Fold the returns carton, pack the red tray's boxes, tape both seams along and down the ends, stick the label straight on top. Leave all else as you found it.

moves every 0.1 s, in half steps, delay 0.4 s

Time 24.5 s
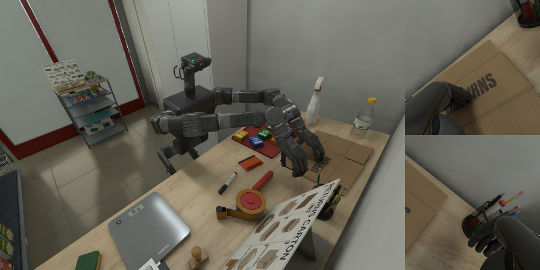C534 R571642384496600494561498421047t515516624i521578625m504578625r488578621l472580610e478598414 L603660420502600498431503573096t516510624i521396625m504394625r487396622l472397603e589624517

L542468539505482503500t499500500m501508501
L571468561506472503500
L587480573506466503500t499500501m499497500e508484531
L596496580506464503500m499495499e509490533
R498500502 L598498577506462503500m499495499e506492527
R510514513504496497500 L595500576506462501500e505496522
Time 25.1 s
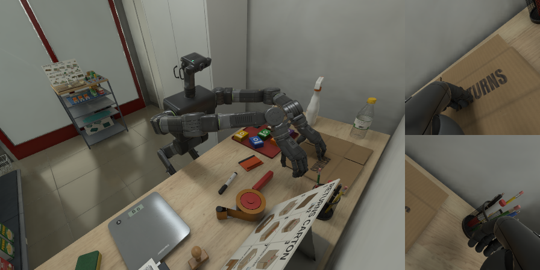C534 R571642384496600494561498421047t515516624i521578625m504578625r488578621l472580610e478598414 L610656425501600501425500566096t516510623i521396625m505402626r487396622l472397603e590623520

R524528525507492495500 L595500576508462501500
R533538532509490495500 L596500578508464501500
R533536534509490495500 L593500574506466501500
R533536534509490495500 L580508566506470501500
R529538532509490495500 L559518548504476499500
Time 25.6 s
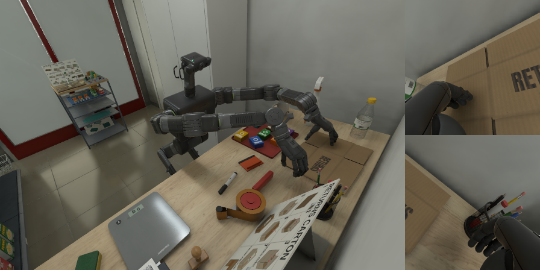C534 R573645387497600496563499422047t515516624i521578625m504578625r488578621l472580610e479599414 L633656444497600506408495539096t515510624i521396625m504397625r487396622l472397603e592621527

R519540522 L530528526
R505542509504496497500 L509530509
R498538502 L498524502
R496532501 L496516501
R496524501 L496516501502500502500
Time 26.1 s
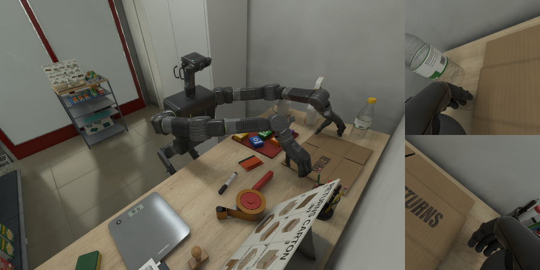C534 R581654394501600503569502428047t515516624i521578625m504578625r488578621l472580610e484606416 L651660457494599509402492518096t515510624i521396625m504397625r487396622l472397603e592622527

R498518500 Lm500499501
L496514501
R500502498
L496514501501500504500
hold
